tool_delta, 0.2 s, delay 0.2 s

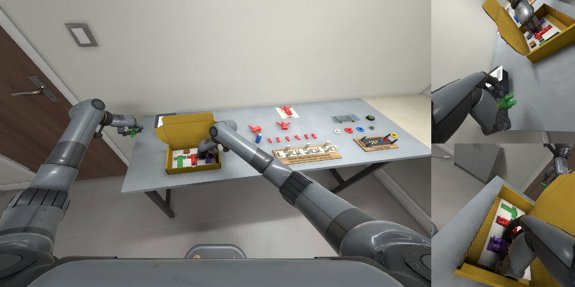R -45 635 431, 5 100 -6, -100 5 3, 12, tips 16 26 108, 26 64 108, 6 45 63, -14 43 56. L -423 537 523, -9 98 20, -84 3 -54, 9, tips 17 -27 108, 25 -61 109, 6 -45 64, -14 -43 57. Base. Head 0 50. Camera 645, 0 77 64, 100 0 0

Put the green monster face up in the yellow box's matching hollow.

R501499491500500500508t500495500i500505501m500500500r500500500 L504545441496499508491t501496498i499504499m500500501r500500500 B500500500
